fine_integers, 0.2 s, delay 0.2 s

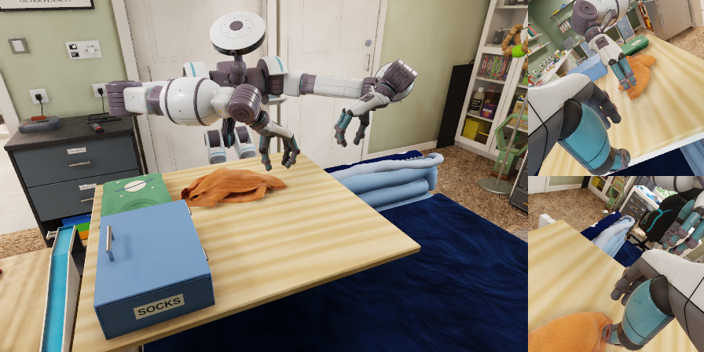R 756 -40 945, 1 0 -100, -14 99 0, 43, tips 21 26 153, 30 89 155, 6 90 154. L 791 207 1004, -2 -18 -98, -13 98 -18, 45, tips 22 -25 153, 30 -90 154, 6 -91 154. Base. Camera 1668 -394 1407, -84 28 -46, 33 94 -2
75641,-3964,94485,-2244,31267,-15,4269,2125,2630,15321,2974,8920,15454,574,8959,15410,79118,20740,100381,1933,-30916,2771,4523,2161,-2493,15313,3017,-9041,15412,581,-9071,15414,0,0,0

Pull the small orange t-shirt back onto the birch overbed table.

75685,-3848,90743,-2245,31254,-1,4257,2117,2643,15321,2970,8915,15456,598,8900,15450,79113,20735,100353,1932,-30913,2771,4561,2152,-2457,15301,3020,-9038,15414,583,-9117,15433,1,-4,2
